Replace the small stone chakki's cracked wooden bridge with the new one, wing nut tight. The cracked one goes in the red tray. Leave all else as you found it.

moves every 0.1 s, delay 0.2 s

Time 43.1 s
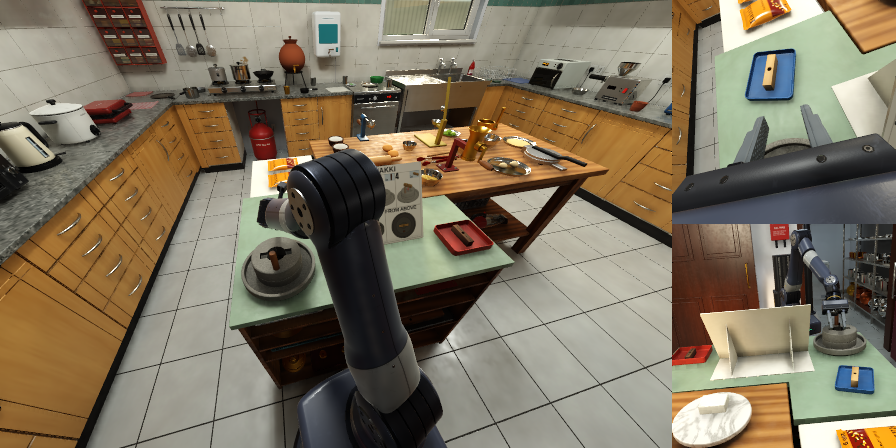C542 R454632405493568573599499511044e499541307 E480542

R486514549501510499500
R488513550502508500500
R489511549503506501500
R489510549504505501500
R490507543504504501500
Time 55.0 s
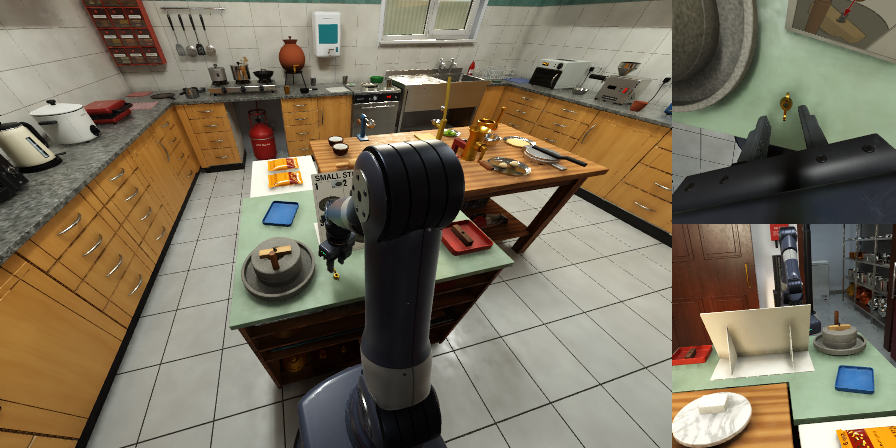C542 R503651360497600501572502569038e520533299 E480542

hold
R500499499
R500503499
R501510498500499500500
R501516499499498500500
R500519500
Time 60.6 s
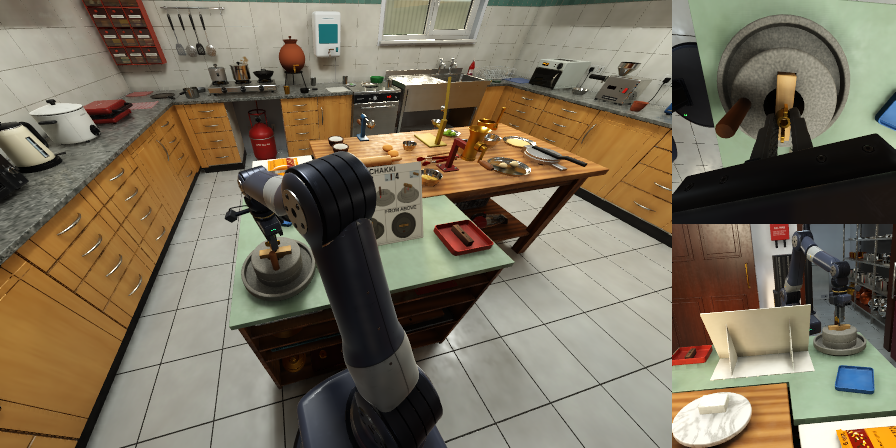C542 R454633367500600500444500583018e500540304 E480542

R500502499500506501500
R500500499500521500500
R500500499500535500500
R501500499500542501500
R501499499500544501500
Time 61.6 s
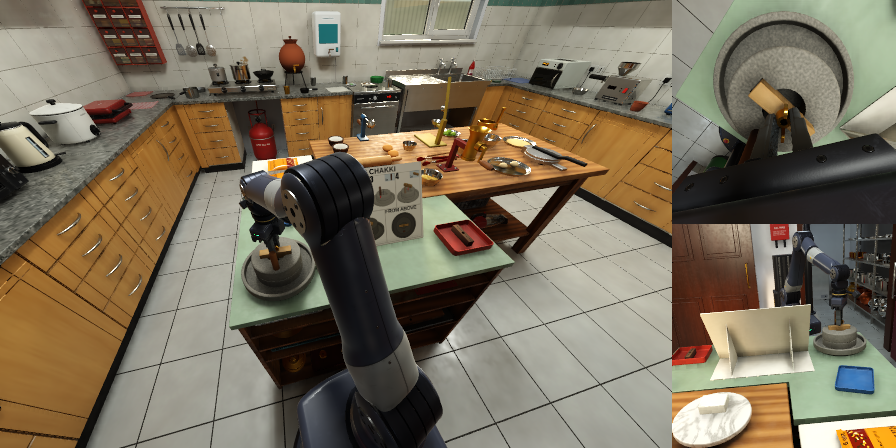C542 R454636367500600500543500590018e500540305 E480542

R501499499500509500500
hold
hold
R501499500500500500535
hold
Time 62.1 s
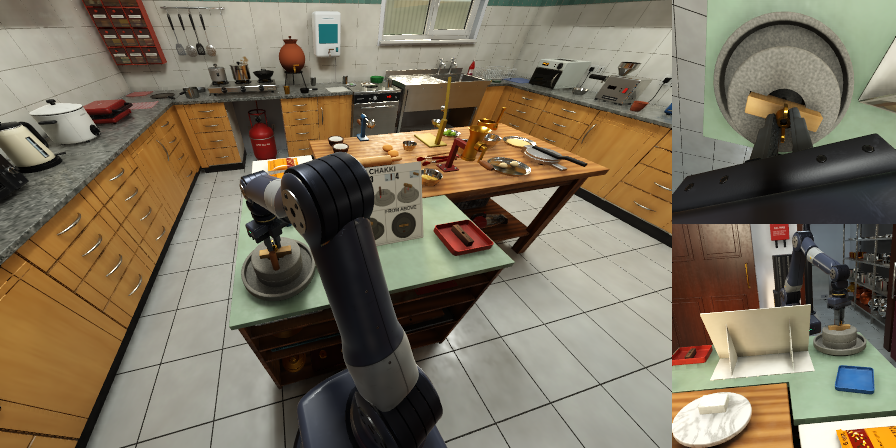C542 R454636367500600500568500573018e500540305 E480542

hold
R501499499
hold
hold
R501498501
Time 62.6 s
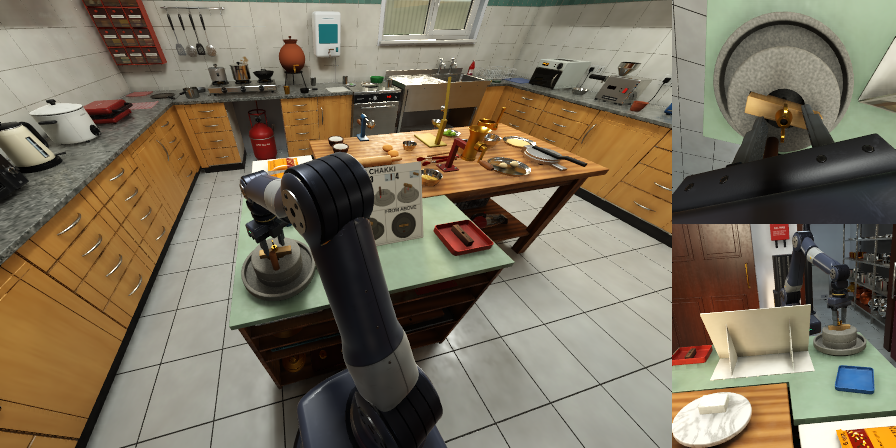C542 R454636367500600500568500573051e500540305 E480542

R503492507
R505488513500499500500
R502491520500496500500
R498496523500493500500
R502499521500492500500
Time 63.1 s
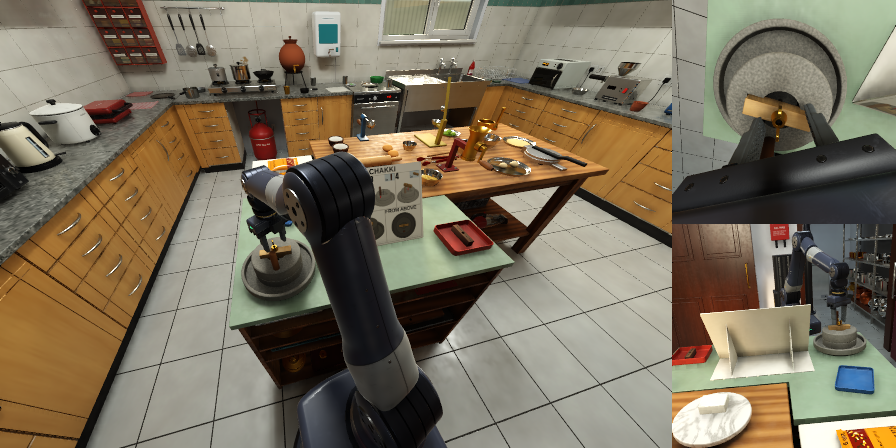C542 R455633371500600500567500574053e500542308 E480542

R509500515500492500500
R516500506501492500500
R520500496501492500500
R518499486500492500500
R514499480500492500500
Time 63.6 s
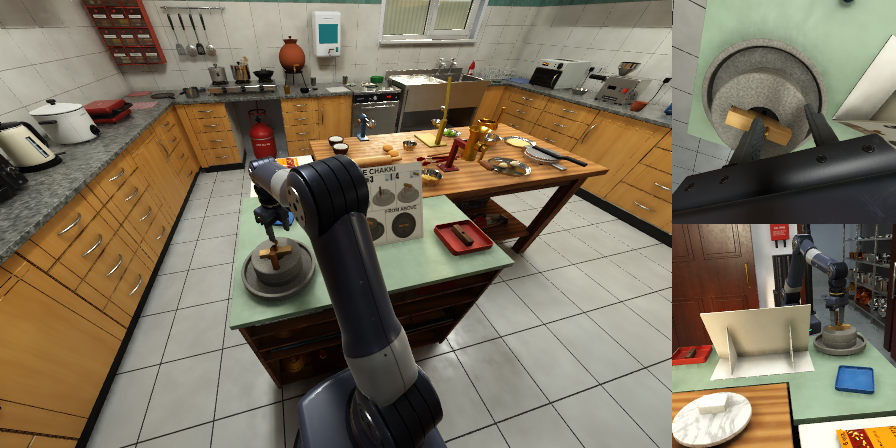C542 R458633379500600500557500582053e500544311 E480542

R506499478500491500500
R497500480500491500500
R487500487499491500500
R480499495500492500500
R477499506500492500500
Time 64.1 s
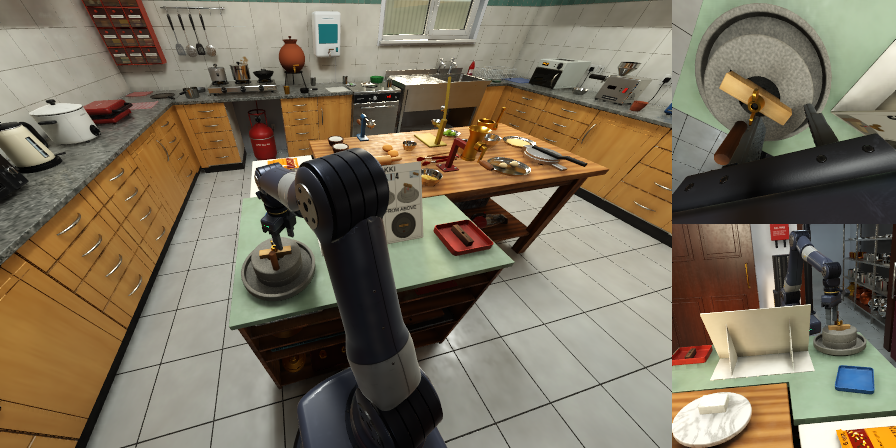C542 R461633370500600500541500591052e503539304 E480542

R477499513500492500500
R482499520500492501500
R491500521500492501500
R502500518500492500500
R511499513500492500500
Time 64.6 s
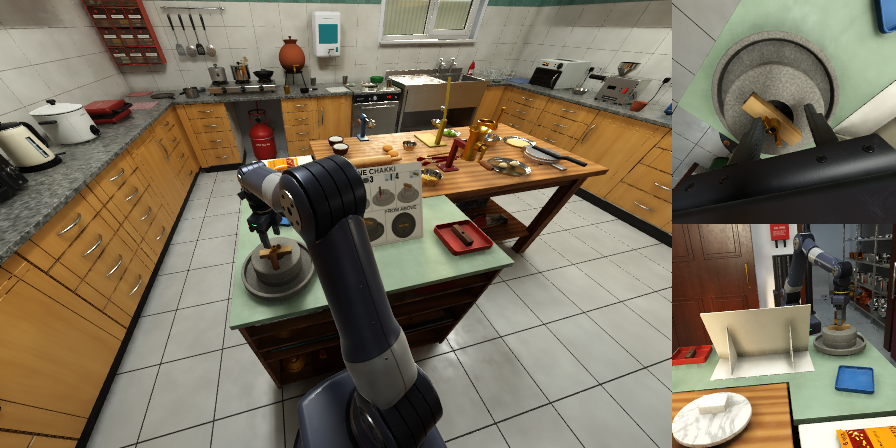C542 R451633376500600500526500596053e497545311 E480542

R519499504500492500500
R523499495501492500500
R521500487501492500500
R517500482500491500500
R505499481500491500500
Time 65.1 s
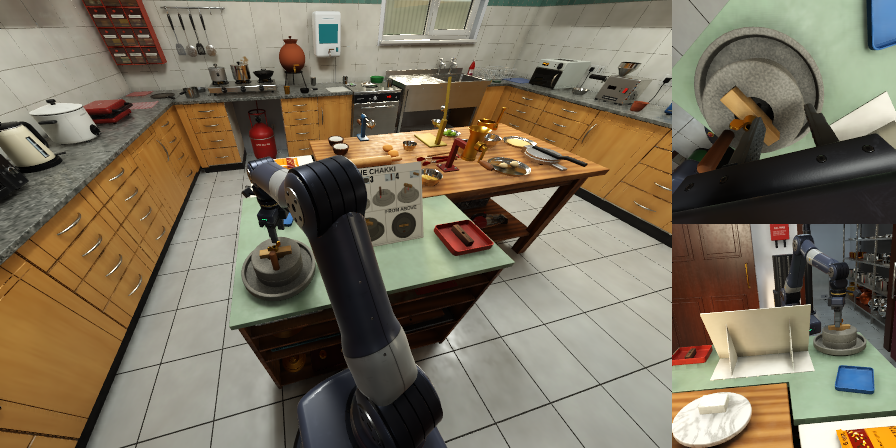C542 R458633378500600500511500599053e501542310 E480542

R494499482500491500500
R484500487499492500500
R477499494499492500500
R474499503500492500500
R475499509500492500500
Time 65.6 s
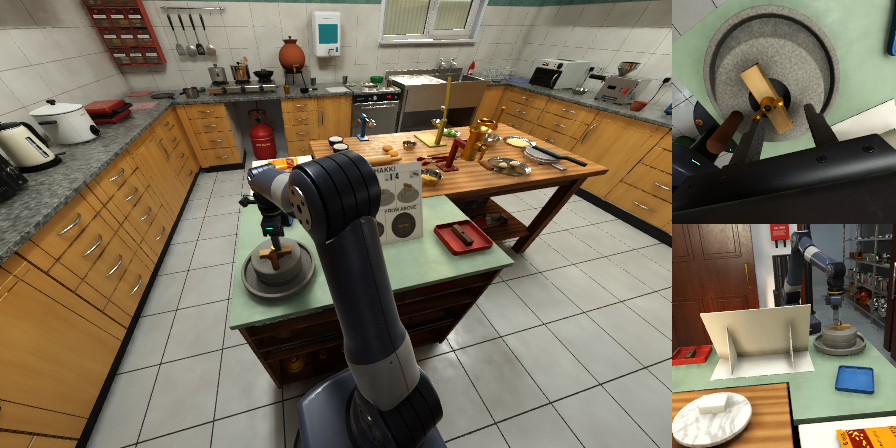C542 R457633371500600500497500600052e501540306 E480542

R483500515500492500500
R493500517500492501500
R504499516501492501500
R515499512501492501500
R522499505500492500500
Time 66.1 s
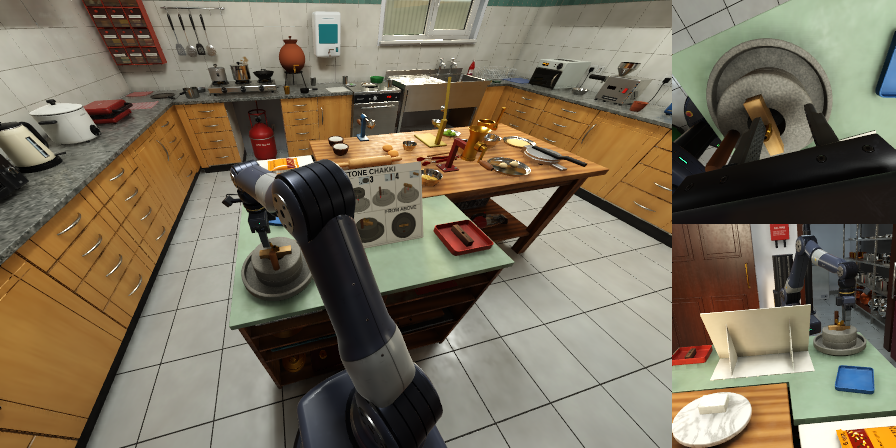C542 R447633377500600500479500598053e495547312 E480542

R524500498500492500500
R522500490500491500500
R514499484500491500500
R503499481500491499500
R492499481500492499500
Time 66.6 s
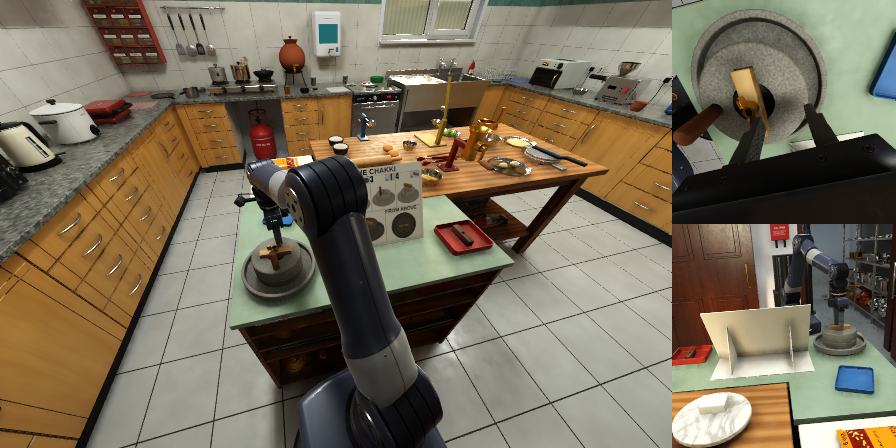C542 R456633377499600500464500593052e501542309 E480542

R482499485500492500500
R479500489500492500500
R493501490
R512502491
R515504495
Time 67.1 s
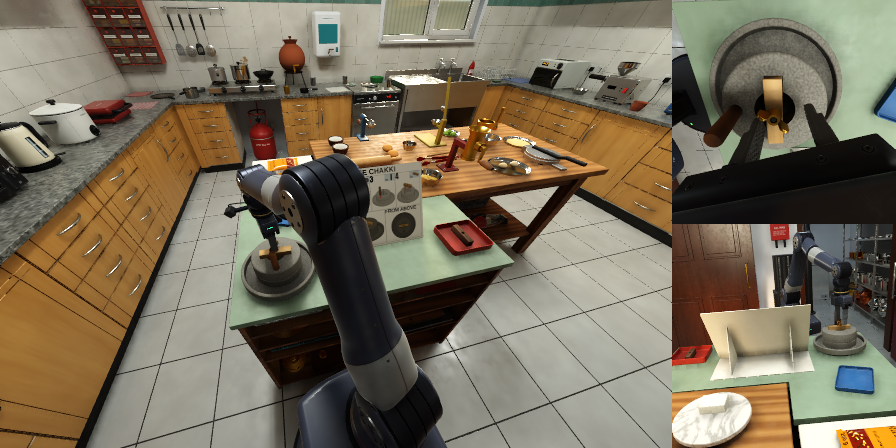C542 R451633370500600500451500587053e498542306 E480542

R506507498
R501505499
R501502499
hold
hold
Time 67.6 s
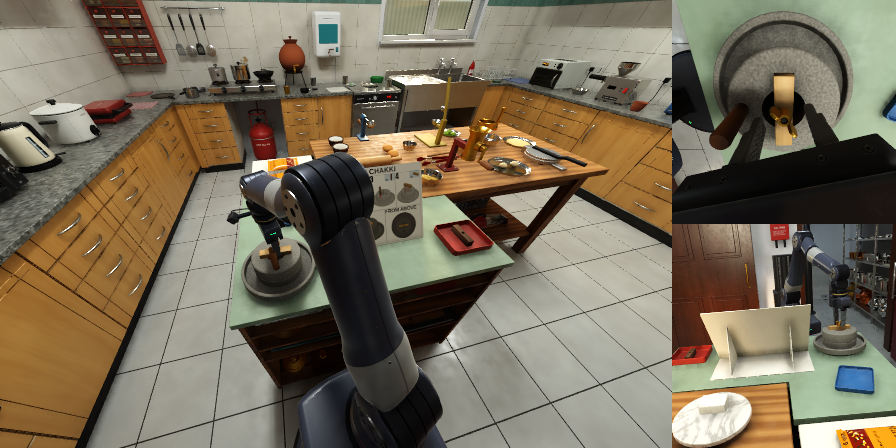C542 R454636367500600500451500587053e500540305 E480542

R501499500500499500460
R501499500500499500460
R501499500500500500460
R501499500500500500460
R501499499500500500467
hold
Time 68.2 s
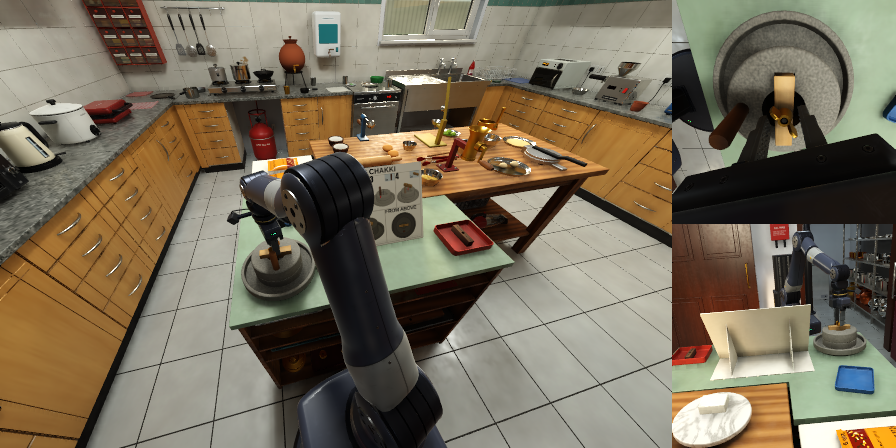C542 R454636367500600500450500587028e500540305 E480542

hold
hold
R501499499500509501500
R501500499500525501500
R501500500500535501500
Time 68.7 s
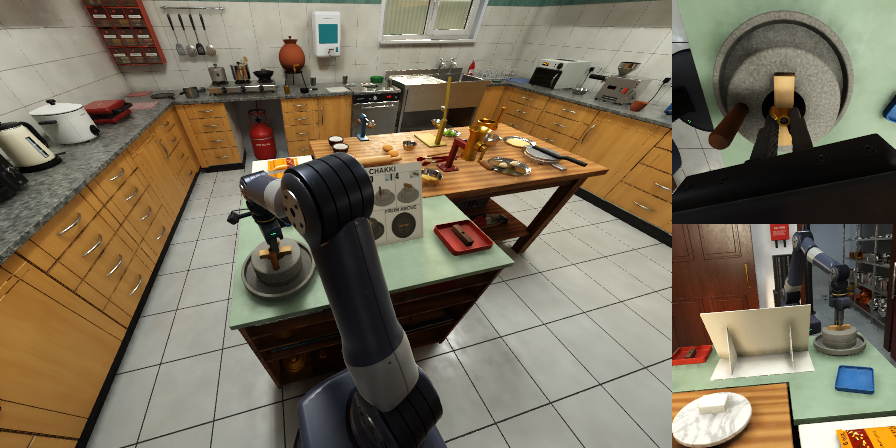C542 R454636367500600500452500588018e500540305 E480542

R500500500500538501500
R500500500500539501500
R500500500500539501500
R500500500500535501500
R500500500500529500500
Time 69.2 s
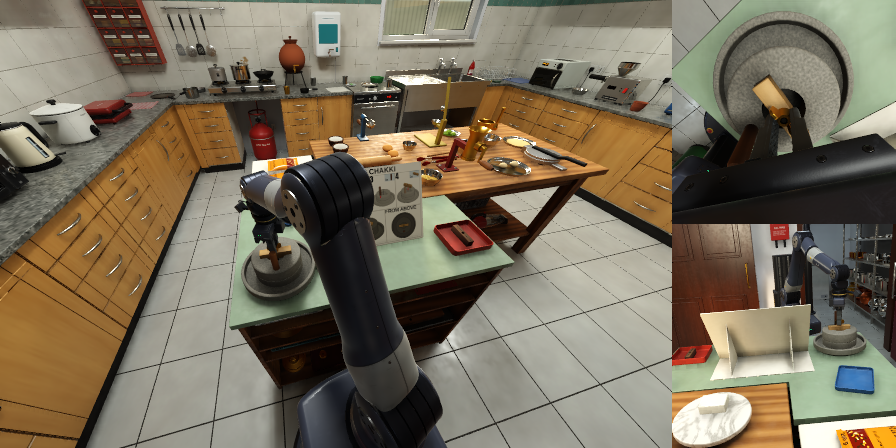C542 R454636367500600500516500599018e500540305 E480542

R501500500500520500500
hold
hold
hold
R501500500500503500531
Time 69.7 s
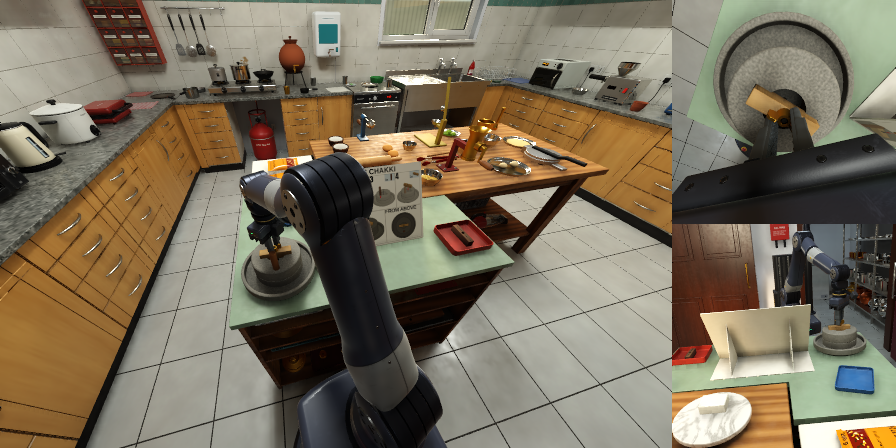C542 R454636367500600500548500588019e500541305 E480542

hold
hold
hold
hold
hold
R501493499
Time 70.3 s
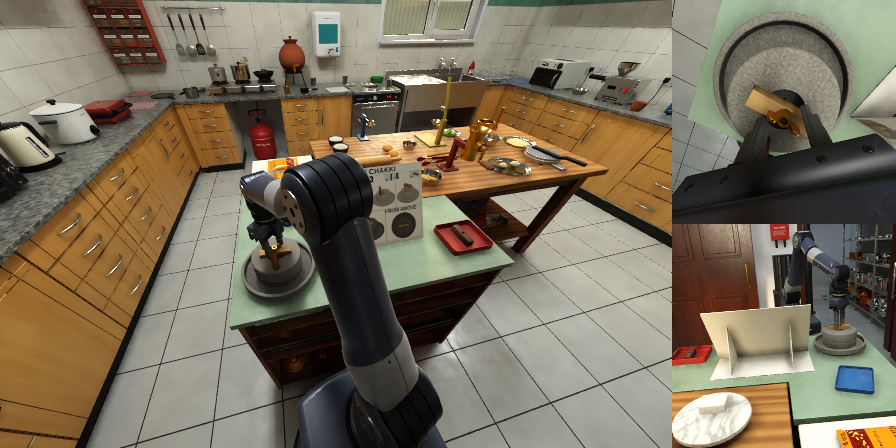C542 R454636367500600500550500587050e500541305 E480542

R501482499
R502471499501500502500
R503465497501500503500
R507463494502500507500
R511466490504500512500
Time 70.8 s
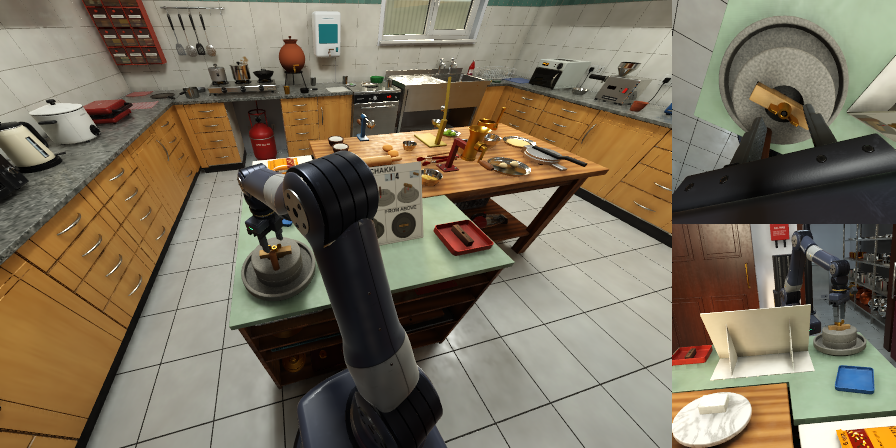C542 R454627367499600501550500587050e503538301 E480542

R516472486505500516500
R519477483505500517500
R522481481505500516500
R524485479505500516500
R524489479505500516500
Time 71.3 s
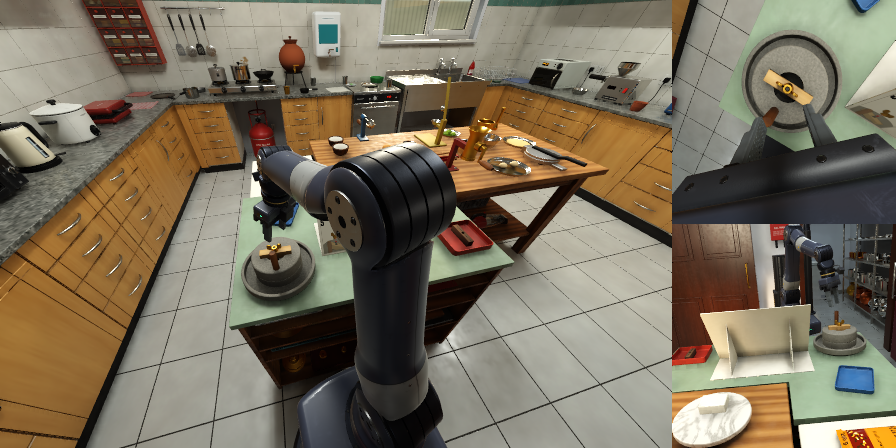C542 R461612361474596509549506587050e520529283 E480542

R525491478506500517500
R526492478506500517500
R526494478505500516500
R524496480504499515500
R520497484504499512500
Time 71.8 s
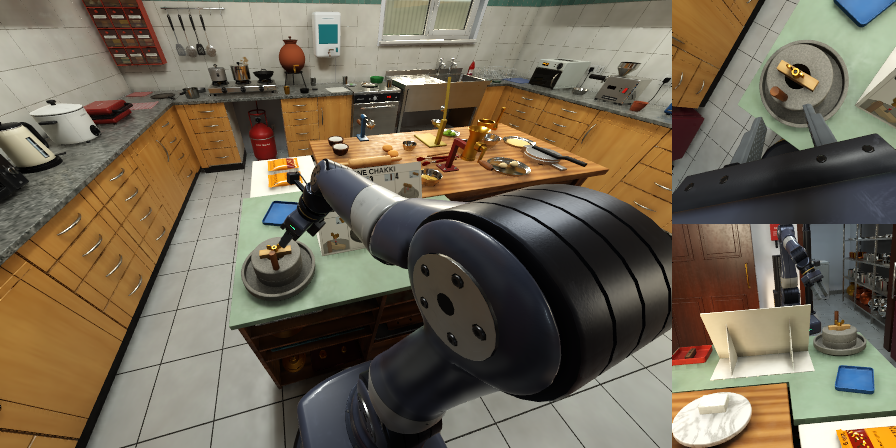C542 R475606349445582519547512588050e531527260 E480542

R513498489503500508500
hold
hold
hold
hold
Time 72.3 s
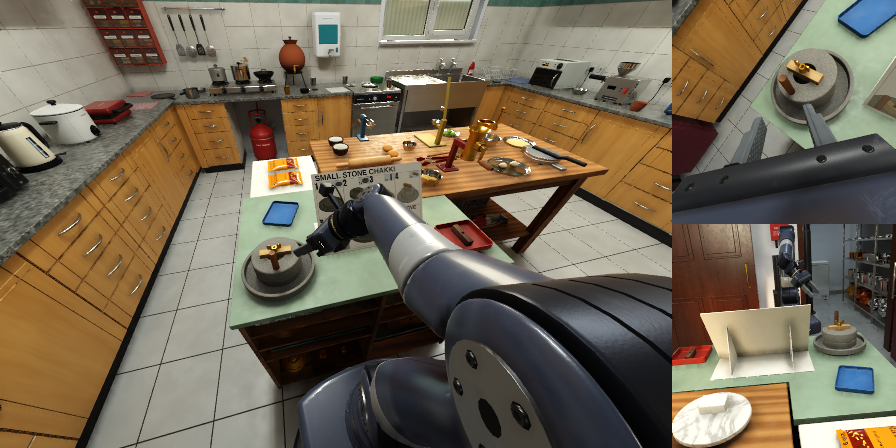C542 R482604343433570523545514588050e531528252 E480542

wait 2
R500501500
hold
R500500501
hold
R500500500
